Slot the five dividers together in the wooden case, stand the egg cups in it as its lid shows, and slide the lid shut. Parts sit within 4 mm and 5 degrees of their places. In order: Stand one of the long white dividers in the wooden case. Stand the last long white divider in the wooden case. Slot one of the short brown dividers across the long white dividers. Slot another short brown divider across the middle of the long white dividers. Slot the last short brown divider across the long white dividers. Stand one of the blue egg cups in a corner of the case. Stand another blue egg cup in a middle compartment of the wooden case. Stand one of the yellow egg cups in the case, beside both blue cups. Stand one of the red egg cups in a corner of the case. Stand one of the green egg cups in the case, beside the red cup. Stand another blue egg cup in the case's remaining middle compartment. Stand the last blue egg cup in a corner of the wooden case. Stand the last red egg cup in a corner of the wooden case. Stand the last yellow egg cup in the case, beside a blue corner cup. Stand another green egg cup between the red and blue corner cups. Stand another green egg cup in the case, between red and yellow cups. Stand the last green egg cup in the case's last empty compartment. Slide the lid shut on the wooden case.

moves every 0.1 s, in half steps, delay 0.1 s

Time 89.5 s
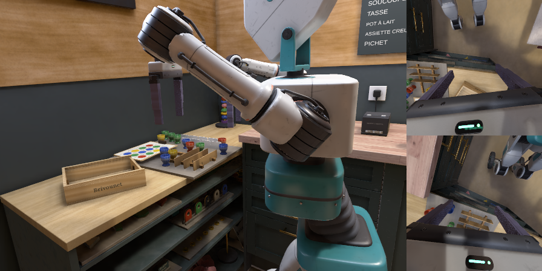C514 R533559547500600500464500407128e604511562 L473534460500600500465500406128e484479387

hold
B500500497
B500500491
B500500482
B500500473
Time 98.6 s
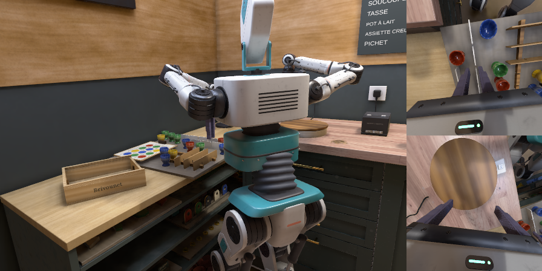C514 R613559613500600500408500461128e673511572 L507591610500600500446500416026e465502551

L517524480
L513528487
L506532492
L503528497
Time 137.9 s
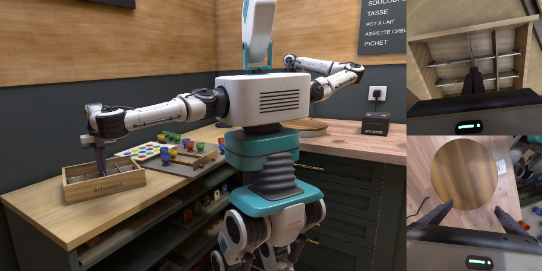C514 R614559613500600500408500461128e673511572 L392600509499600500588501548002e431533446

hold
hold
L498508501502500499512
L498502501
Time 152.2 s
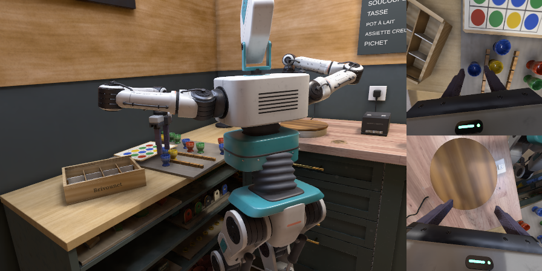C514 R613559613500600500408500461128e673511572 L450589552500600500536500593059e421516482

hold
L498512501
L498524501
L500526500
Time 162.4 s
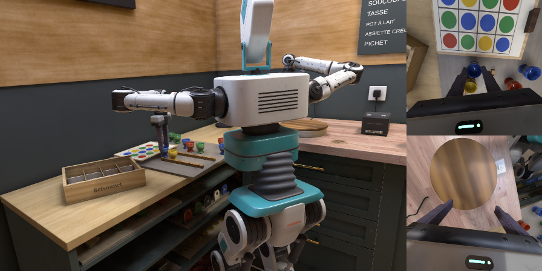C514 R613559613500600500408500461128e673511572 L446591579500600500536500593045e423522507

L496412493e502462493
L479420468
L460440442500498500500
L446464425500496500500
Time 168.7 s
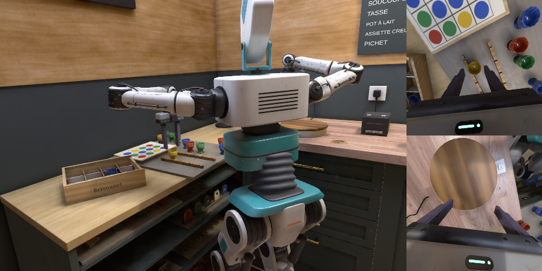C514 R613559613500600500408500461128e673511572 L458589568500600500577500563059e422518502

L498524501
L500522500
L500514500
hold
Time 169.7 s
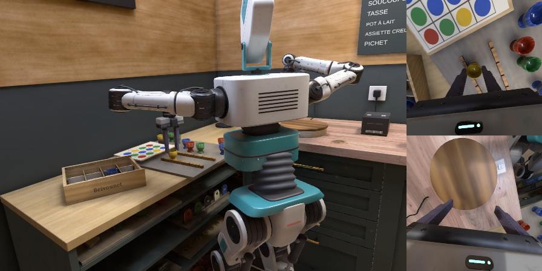C514 R613559613500600500408500461128e673511572 L457594568500600500577500563046e422521502

L500500500500500500490
L500500500500500500490
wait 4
L500482500
L500460500
L501434502
L499416496
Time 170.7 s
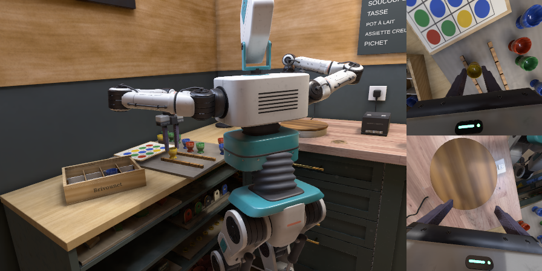C514 R613559613500600500408500461128e673511572 L457590568500600500577500563046e422519502

L481420474500502500500
L463438450500504500500
L453462430499504498500
L446478423497506500500
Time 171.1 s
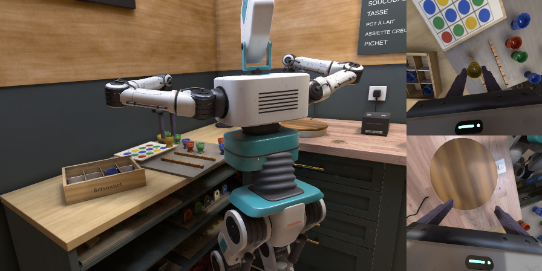C514 R613559613500600500408500461128e673511572 L453574563500600501578500562046e422515495

L444488419498508501500
L442492421500506500500
L444496419498506501500
L444498419498506501500
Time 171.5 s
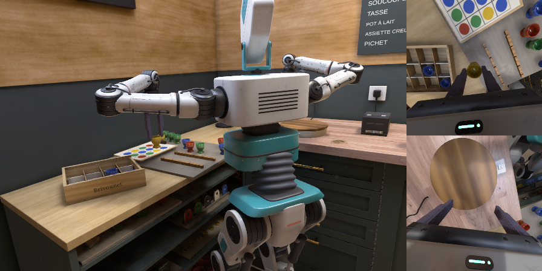C514 R613559613500600500408500461128e673511572 L441570545500600501581499558046e421520474

L442498421497506500500
L442500418497506500500
L442504418498506501500
L444506419500506500500e533532436
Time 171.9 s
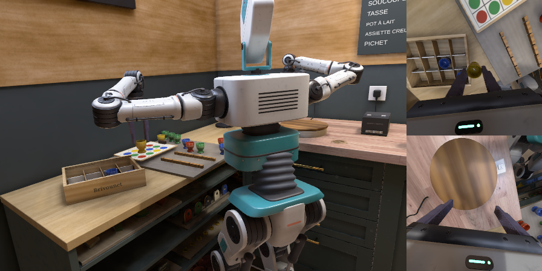C514 R613559613500600500408500461128e673511572 L428570527500600500584500554046e426526455

L442506421500506500500e534534443
L443508422498506501500e533520449
L450512430498506501500e533500452
L459516441498506501500e531490456
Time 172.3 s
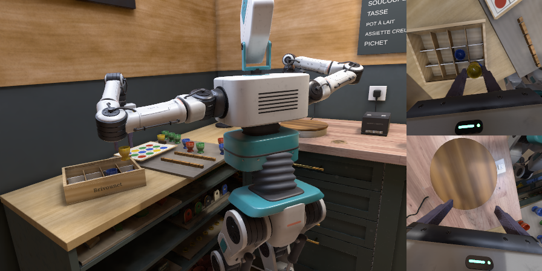C514 R613558613500600500408500461128e673511572 L415571509501600501587499550046e434532442

L471520459e523484471
L481522474e518484478
L490514488e511486485
L497506497e505490493
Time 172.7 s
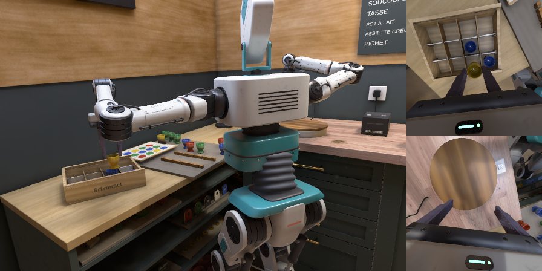C514 R613559613500600500408500461128e673511572 L408576499500600500588500548046e439529434

Le500492500
L501500502
hold
hold
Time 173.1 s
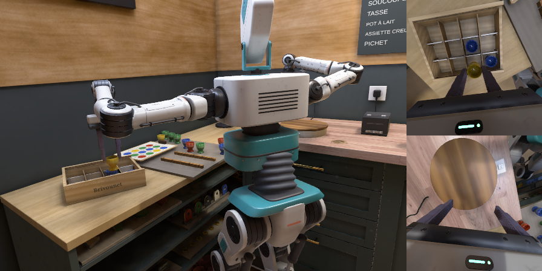C514 R613559613500600500408500461128e673511572 L408577499500600500588500548046e440527433

L501516502
L501536502
L500552500
L500560500
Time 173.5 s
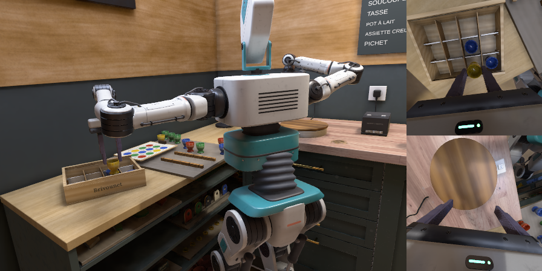C514 R613559613500600500408500461128e673511572 L408582499500600500588500548046e440527433

L500556500
L500548500
L500534500
L500522500500500500510
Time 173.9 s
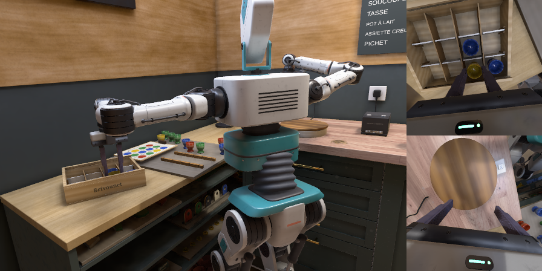C514 R613559613500600500408500461128e673511572 L408594499500600500588500548046e441526432

L500510500500500500505
hold
hold
L500500500
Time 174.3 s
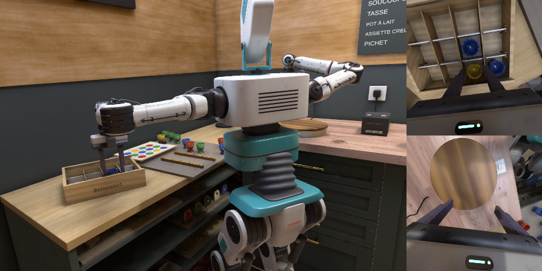C514 R613559613500600500408500461128e673511572 L408596499500600500588500548056e441526432

hold
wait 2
L500480500
L504460505500500500508
L518448524
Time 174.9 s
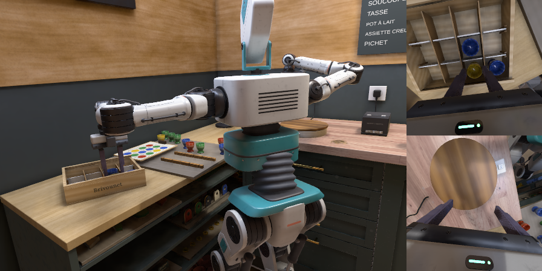C514 R613559613500600500408500461128e673511572 L408594499500600500588500548051e441526432

L532444548
L546458568500496500500e464504541
L556478581500494500500e458504556
L559490584500494500500e456500565
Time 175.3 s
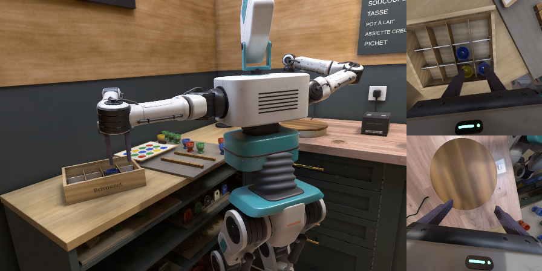C514 R613559613500600500408500461128e673511572 L414584509500600500587500549059e436526437

L559492586
L559494586502496499500
L560496585502494499500
L560498585500494500500
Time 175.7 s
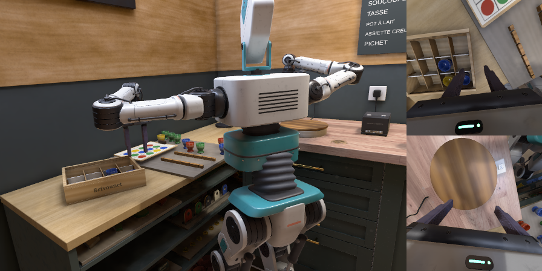C514 R613559613500600500408500461128e673511572 L428581528499600500585500552059e427526453

L560498585500496500500
L559498586502496499500
L559498586502496499500e489492600
L559500586502496499500e496490602
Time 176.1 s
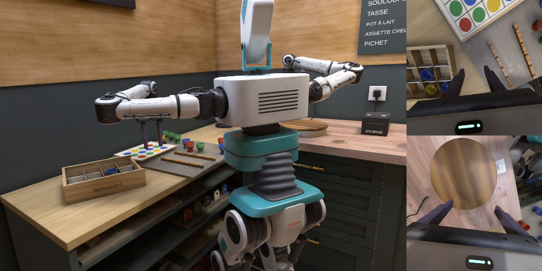C514 R613559613500600500408500461128e673511572 L441581547499600500583501555059e421525476

L559502586502496499500e503496601
L559504584502496499500e513498603
L559504584500496500500e520496603
L559504586501496502500
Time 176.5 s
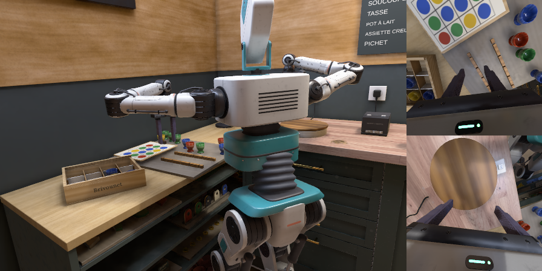C514 R613559613500600500408500461128e673511572 L455581566500600499581500558059e422524500

L559506586503494500500
L559508584502494499500
L558508582502496499500
L550512573503496500500
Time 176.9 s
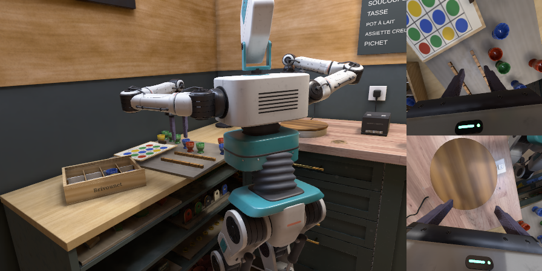C514 R613559613500600500408500461128e673511572 L468583585500600499579501561059e429524522

L541516559
L529522541
L516526526
L507518512
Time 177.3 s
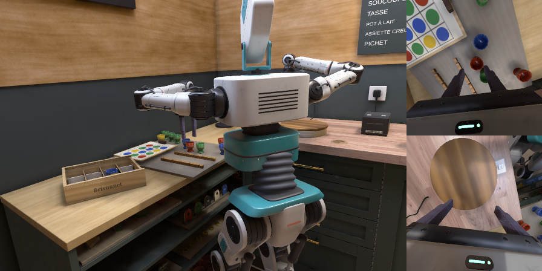C514 R613559613500600500408500461128e673511572 L478586598500600500578500563059e438525535

L501506504
L498502501
hold
L500500500
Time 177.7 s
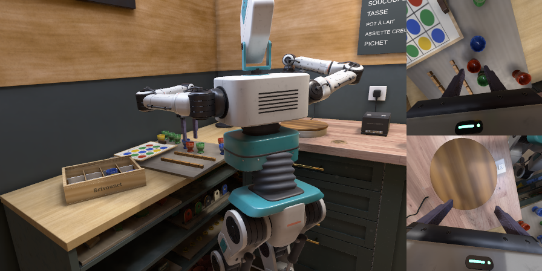C514 R613559613500600500408500461128e673511572 L479589600500600500578500563059e439526536

hold
hold
L500510500
L502522499
L502526499
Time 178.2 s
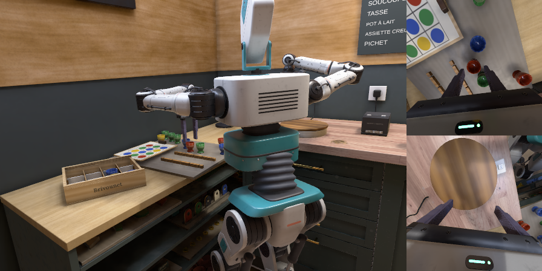C514 R613559613500600500408500461128e673511572 L479590600500600500578500563059e439527536

L500524500
L500514500
hold
hold
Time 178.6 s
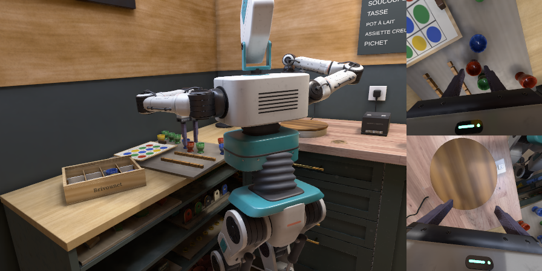C514 R613559613500600500408500461128e673511572 L479594600500600500578500563059e439529536

L500500500500500500460
L500500500500500500460
L500500500500500500460
hold
L500500500500500500460
L500500500500500500490
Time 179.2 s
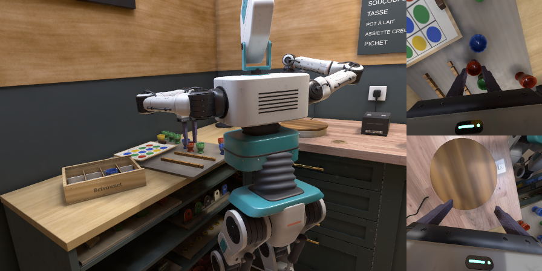C514 R613559613500600500408500461128e673511572 L479594600500600500578500563045e439529536

L500500500500500500490
L500500500500500500490
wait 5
L500480500
L500458500
L500430500
L496412495
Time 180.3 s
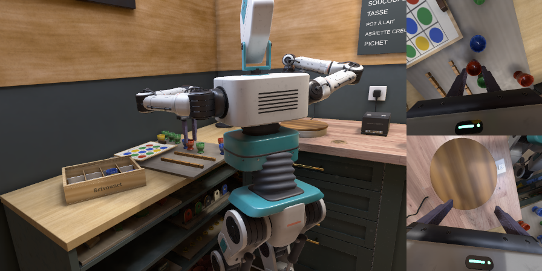C514 R613559613500600500408500461128e673511572 L479590600500600501578500563045e439527536

L476420478500506500500
L451444457499514498500
L434466443499524498500
L428478435500530500500e456490428
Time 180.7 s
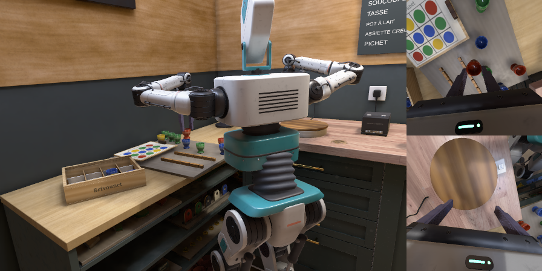C514 R613559613500600500408500461128e673511572 L473574595500600501581500559045e436520531

L425486432498532501500
L424492430498532501500
L423494432498530501500
L423496432498528501500
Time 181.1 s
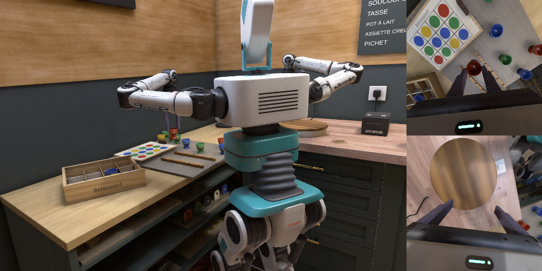C514 R613559613500600500408500461128e673511572 L457570580500600501593500537045e426520513

L424498430499530498500
L424500430499530498500
L423502432498530501500
L423502432500530503500
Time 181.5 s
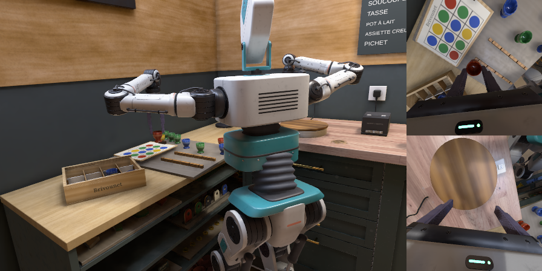C514 R613559613500600500408500461128e673511572 L439570565501600500599499515045e421522494

L423504432500530500500
L424506430500530500500
L428508435498532501500
L434508443498532501500
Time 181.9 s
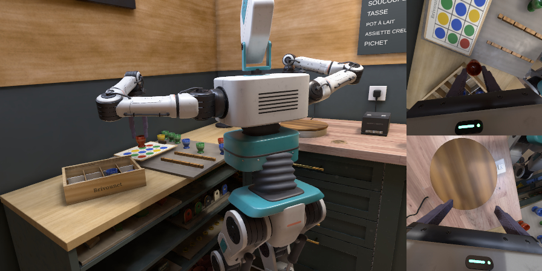C514 R613559613500600500408500461128e673511572 L422571549501600501600499492045e421524477

L445510452498526501500
L456514459500518500500
L467520470
L478522479
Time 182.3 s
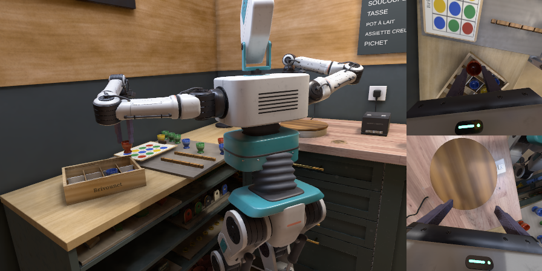C514 R613559613500600500408500461128e673511572 L409573538501600500596499473045e422525467

L488514489500502503500
L496506498
L501502502500500500500
hold
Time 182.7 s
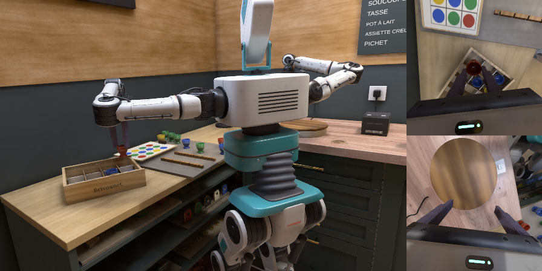C514 R613559613500600500408500461128e673511572 L406577535500600500596500471045e423525464

L500500500
hold
hold
L500516500
L500536500
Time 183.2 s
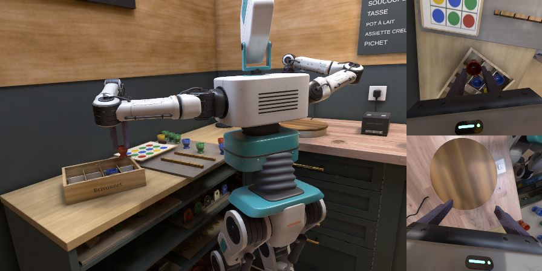C514 R613559613500600500408500461128e673511572 L406577535500600500596500472045e423525464

L500552500
L500558500
L500556500
L500548500
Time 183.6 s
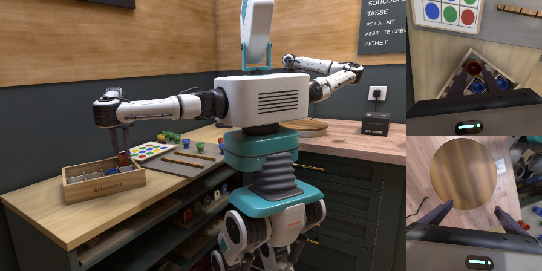C514 R613559613500600500408500461128e673511572 L406587535500600500596500472045e423526463

L500534500
L500522500500500500510
L500510500500500500505
hold
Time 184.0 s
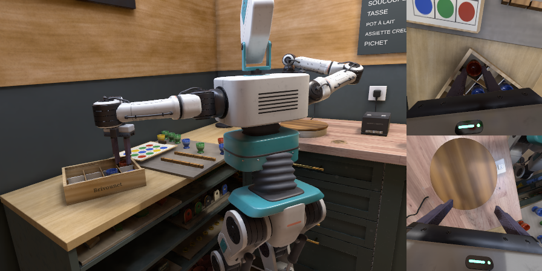C514 R613559613500600500408500461128e673511572 L406596535500600500596500472045e424527462

hold
hold
hold
hold
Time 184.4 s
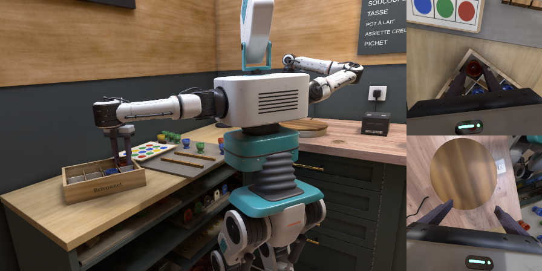C514 R613559613500600500408500461128e673511572 L406596535500600500596500472050e424527462

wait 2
L500480500
L504458502500500500509
L527446517500502500500
L552444538500506500500
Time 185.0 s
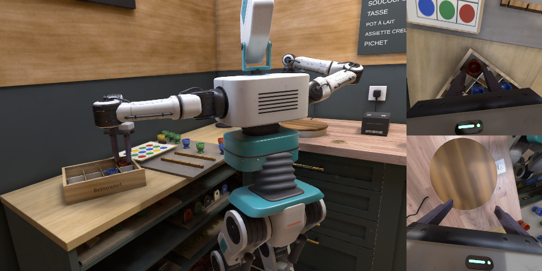C514 R613559613500600500408500461128e673511572 L406591536500600500596500472050e424527462

L572458552498514501500e489492546
Re502498499 L583476559499520498500e489490556
L588488559499520498500
L589492561500520500500
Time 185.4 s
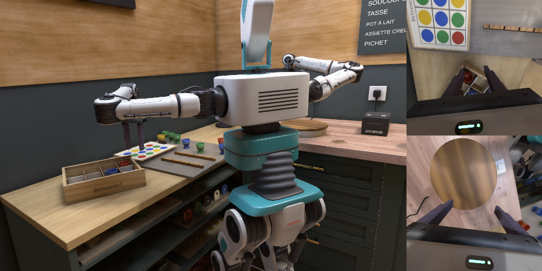C514 R613559613500600500408500461128e673510572 L421582546500600500593500462059e421525472

L588496562500518500500
L587498561500518497500
L589498561502518499500e505494581
L589498561502518499500e510492588
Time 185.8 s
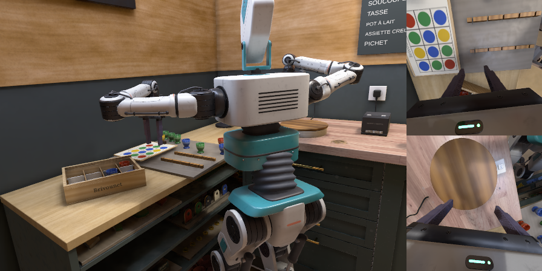C514 R613559613500600500408500461128e673510572 L441581559500600500586500449059e420525489

L588500562500518500500e517494592
L588502562502518499500e522498589
L588504562502518499500e529496588
L588506562502518499500
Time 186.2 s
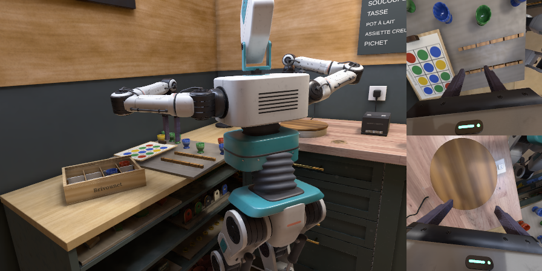C514 R613559613500600500408500461128e673510572 L461581573499600500578500438059e424524509

L589508561500518500500
L585510559500520500500
L575514552502518499500
L563518544502514499500
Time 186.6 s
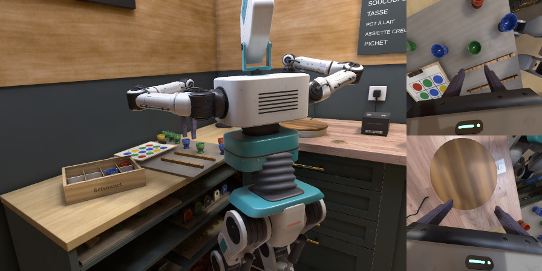C514 R613559613500600500408500461128e673511572 L481583587499600499568500427059e434524529

L544524531502508499500
L528526518
L513518510
hold
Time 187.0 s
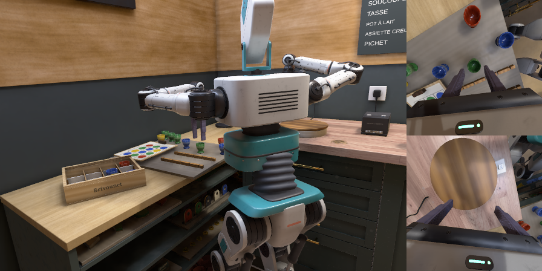C514 R613559613500600500408500461128e673511572 L491588594500600499563500422059e441526538

L500502500
hold
hold
hold
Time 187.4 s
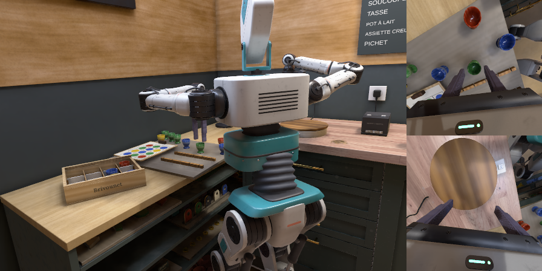C514 R613559613500600500408500461128e673511572 L492589594500600500563500423059e442527539

L500510500
L500522500
L499526498
L499524498
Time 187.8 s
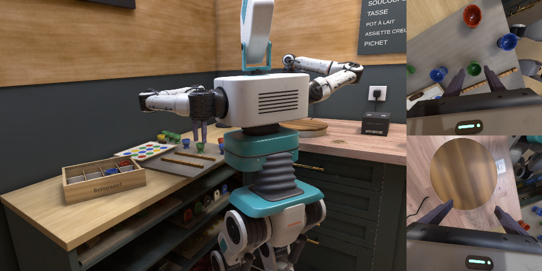C514 R613559613500600500408500461128e673511572 L492592594500600500563500423059e442528539

L500514500
hold
hold
L500500500500500500460
L500500500500500500460
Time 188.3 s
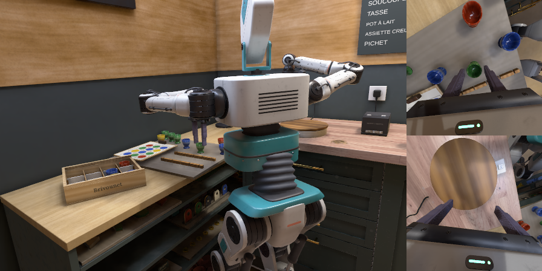C514 R613559613500600500408500461128e673511572 L492594594500600500563500423059e441529538

L500500500500500500460
L500500500500500500460
L500500500500500500490
L500500500500500500490
L500500500500500500490
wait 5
L500480500
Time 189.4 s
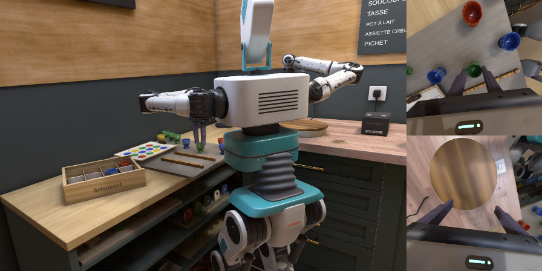C514 R613559613500600500408500461128e673511572 L492594594500600500563500423047e441529538

L500456500
L500426500
L495410494
L471420472500502500500
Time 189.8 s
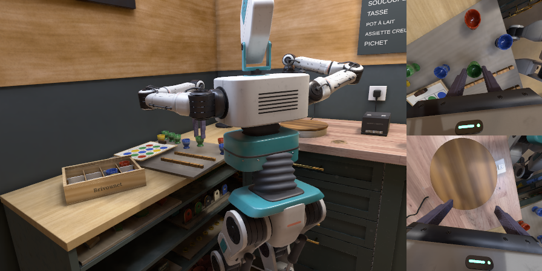C514 R613559613500600500408500461128e673511572 L492582594500600500563500423047e442525538

L444444448500504500500
L427468434500504500500
L424482428498506501500
L423490426497506500500
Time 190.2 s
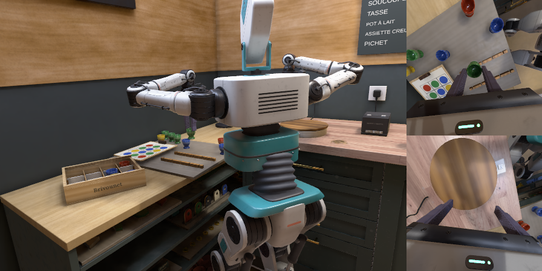C514 R613559613500600500408500461128e673511572 L479571582500600501561501421047e433520528

L423494426497504500500e459502410
L422496427498504501500e465502404
L423496426498506501500e472502401
L424496428498506501500
